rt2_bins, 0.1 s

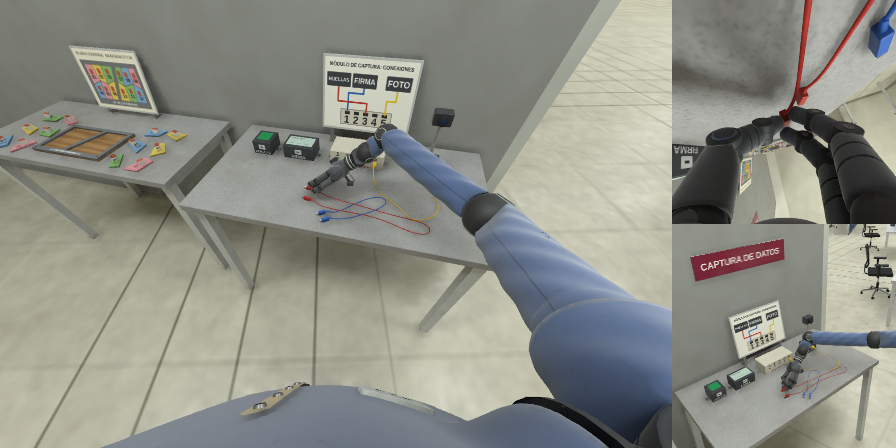R 919 134 53, -4 79 -61, -93 20 32, 0, tips 0 -11 176, 15 14 178, -15 5 177. Base. Camera 136 0 740, 64 3 -77, 5 -100 0

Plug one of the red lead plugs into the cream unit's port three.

0 128 128 129 128 126 126 255 128 128 128 128 128 128 128 128 128 128 128 128
